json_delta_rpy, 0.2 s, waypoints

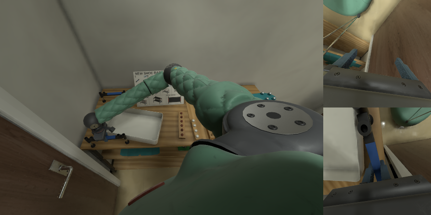R 636 7 888, 0 -1 -100, -85 53 0, 18. L 155 300 696, 49 -6 -87, 21 98 5, 110. Base. Head -38 50. Camera 117 -45 1653, 50 -40 -77, -62 -79 0

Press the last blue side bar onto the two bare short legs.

{"right": {"position": {"x": 0.2, "y": -0.1, "z": -4.3}, "rotation": {"roll": 0.4, "pitch": -0.4, "yaw": 0.1}, "grip": 0.00}, "left": {"position": {"x": 0.0, "y": -0.1, "z": 0.0}}, "base": {"forward": 0.0, "left": -0.1, "turn_left": 0.0}, "head": {"pan": 0.1, "tilt": 0.0}}
